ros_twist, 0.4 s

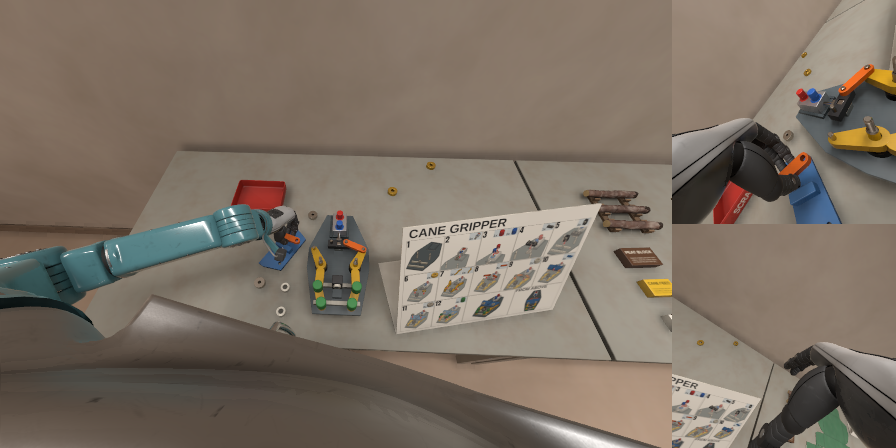R 426 -362 1298, 0 0 -100, 100 0 0, 96, tips 15 -12 123, 21 106 124, 4 106 125. L 397 231 849, 0 1 -100, -99 14 0, 12, tips 15 -33 124, 24 -60 125, 7 -60 125. Base. Head 15 57. Camera 111 18 1427, 52 14 -84, 26 -97 0

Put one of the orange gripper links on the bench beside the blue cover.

right_twist: {linear: {x: 0.000, y: 0.000, z: 0.000}, angular: {x: 0.00, y: 0.00, z: 0.00}}
right_gripper: {position: 0.096}
right_thumb: {thumb_x: 0.000, thumb_y: 0.000, thumb_z: 0.000}
right_index: {index_x: 0.000, index_y: 0.000, index_z: 0.000}
right_middle: {middle_x: 0.000, middle_y: 0.000, middle_z: 0.000}
left_twist: {linear: {x: -0.004, y: 0.039, z: -0.079}, angular: {x: -0.02, y: -0.01, z: -0.29}}
left_gripper: {position: 0.000}
left_thumb: {thumb_x: 0.000, thumb_y: 0.000, thumb_z: 0.000}
left_index: {index_x: 0.000, index_y: 0.000, index_z: 0.000}
left_middle: {middle_x: 0.000, middle_y: 0.000, middle_z: 0.000}
cmd_vel: {linear: {x: 0.000, y: 0.000}, angular: {z: 0.000}}
head: {pan: 0.00, tilt: 0.00}
